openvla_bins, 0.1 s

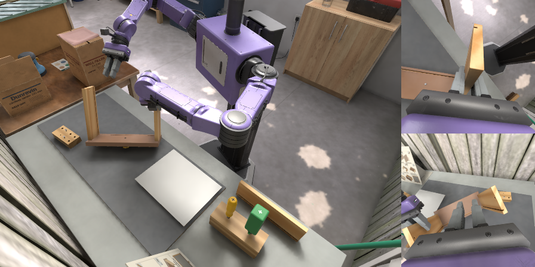R -368 -242 960, -27 96 -11, -95 -24 18, 20. L -189 -115 1013, -4 23 97, 100 2 4, 19. Base. Camera 1624, 4 -67 -74

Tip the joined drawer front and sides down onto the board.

128 128 128 128 128 128 54 130 128 130 116 133 135 0 128 128 128
